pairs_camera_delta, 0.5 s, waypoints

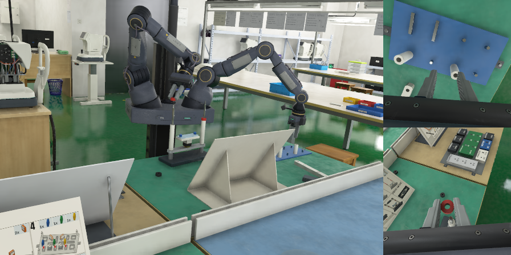R -82 -142 1666, -38 82 -43, -89 -19 42, 23. L 559 49 1995, -11 95 29, 68 -14 72, 37. Base. Camera 1389, 7 -96 -26

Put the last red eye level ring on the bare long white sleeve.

R: position x=+0 y=+1 z=+0 rotation rx=+0.1 ry=+0.0 rz=+0.0 grip=-23 | L: position x=+24 y=+7 z=+7 rotation rx=-1.8 ry=+2.6 rz=-1.3 | base forward=+0 left=+0 turn_left=+0.0
